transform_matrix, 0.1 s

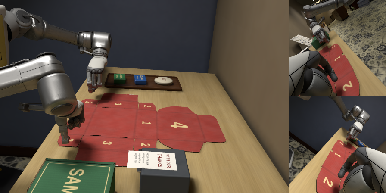R 605 -232 39, -6 21 -98, -25 94 21, 21, tips 15 25 122, 17 77 123, 7 47 80, -11 44 71. L 507 125 39, 6 -20 -98, -26 94 -20, 20, tips 16 -25 122, 17 -77 123, 7 -47 80, -11 -44 72. Base. Camera 1029 -963 473, -25 90 -35, 96 29 6
right matrix: -0.967 -0.250 -0.058 0.605 -0.256 0.945 0.206 -0.232 0.003 0.214 -0.977 0.039; gripper: 0.021; thumb: 0.015 0.025 0.122; index: 0.017 0.077 0.123; middle: 0.007 0.047 0.080; ring: -0.011 0.044 0.071
left matrix: -0.965 -0.258 0.056 0.507 -0.264 0.944 -0.196 0.125 -0.003 -0.204 -0.979 0.039; gripper: 0.020; thumb: 0.016 -0.025 0.122; index: 0.017 -0.077 0.123; middle: 0.007 -0.047 0.080; ring: -0.011 -0.044 0.072
base: 0.000 0.000 0.000

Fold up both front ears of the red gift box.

right matrix: -0.967 -0.250 -0.058 0.605 -0.256 0.944 0.206 -0.232 0.003 0.214 -0.977 0.039; thumb: 0.015 0.024 0.122; middle: 0.007 0.047 0.081; ring: -0.011 0.044 0.072
left matrix: -0.964 -0.258 0.057 0.507 -0.264 0.943 -0.201 0.125 -0.002 -0.208 -0.978 0.039; gripper: 0.021
